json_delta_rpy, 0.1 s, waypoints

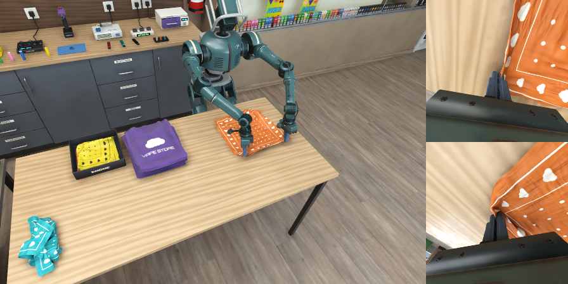R 660 -135 22, 27 -1 -96, -83 49 -24, 3. L 659 154 21, 23 -1 -97, -97 0 -23, 2. Base. Camera 1435 -766 1102, -61 33 -72, 42 90 6

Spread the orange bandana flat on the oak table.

{"right": {"position": {"x": 0.9, "y": -0.5, "z": -0.7}, "rotation": {"roll": -0.2, "pitch": 0.5, "yaw": 0.6}, "grip": 0.00}, "left": {"position": {"x": 2.7, "y": 1.0, "z": 2.0}, "rotation": {"roll": 0.2, "pitch": 0.8, "yaw": 0.0}, "grip": 0.22}, "base": {"forward": -0.3, "left": -0.4, "turn_left": 0.0}}
